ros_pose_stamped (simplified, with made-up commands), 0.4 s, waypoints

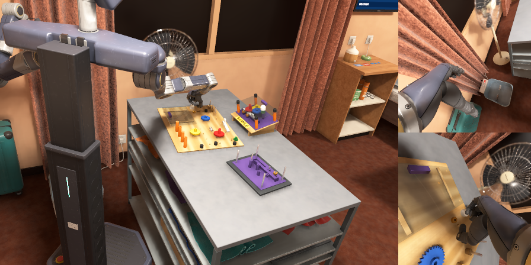R 673 -250 52, 22 -12 -97, 46 89 0, 16, tips 18 25 106, 17 69 108, 6 44 74, -10 40 66, -21 39 60. L 368 496 324, 0 0 -100, -100 0 0, 96, tips 15 12 123, 21 -106 124, 4 -106 125, -13 -107 122, -28 -104 102. Base. Camera -1013 -669 924, 84 19 -52, 28 -96 10
right_pose: {position: {x: 0.6732, y: -0.2504, z: 0.0516}, orientation: {x: 0.234, y: 0.964, z: -0.032, w: 0.122}}
right_gripper: {position: 0.0163}
right_thumb: {thumb_x: 0.0175, thumb_y: 0.0253, thumb_z: 0.1064}
right_index: {index_x: 0.0172, index_y: 0.0694, index_z: 0.1082}
right_middle: {middle_x: 0.0065, middle_y: 0.0438, middle_z: 0.0740}
right_ring: {ring_x: -0.0098, ring_y: 0.0399, ring_z: 0.0660}
right_little: {little_x: -0.0211, little_y: 0.0390, little_z: 0.0595}
left_pose: {position: {x: 0.3677, y: 0.4959, z: 0.3242}, orientation: {x: 0.707, y: -0.707, z: 0.000, w: 0.002}}
left_gripper: {position: 0.0960}
left_thumb: {thumb_x: 0.0150, thumb_y: 0.0120, thumb_z: 0.1231}
left_index: {index_x: 0.0211, index_y: -0.1057, index_z: 0.1242}
left_middle: {middle_x: 0.0040, middle_y: -0.1062, middle_z: 0.1253}
left_ring: {ring_x: -0.0125, ring_y: -0.1069, ring_z: 0.1215}
left_little: {little_x: -0.0281, little_y: -0.1044, little_z: 0.1022}
base: {forward: 0.0000, left: 0.0000, turn_left: 0.000}

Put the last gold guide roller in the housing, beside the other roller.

right_pose: {position: {x: 0.6752, y: -0.2510, z: 0.0034}, orientation: {x: 0.236, y: 0.963, z: -0.030, w: 0.126}}
right_gripper: {position: 0.0161}
right_middle: {middle_x: 0.0065, middle_y: 0.0438, middle_z: 0.0737}
right_ring: {ring_x: -0.0099, ring_y: 0.0406, ring_z: 0.0652}
right_little: {little_x: -0.0212, little_y: 0.0395, little_z: 0.0591}
left_pose: {position: {x: 0.3673, y: 0.4954, z: 0.3245}, orientation: {x: 0.707, y: -0.707, z: 0.000, w: 0.001}}
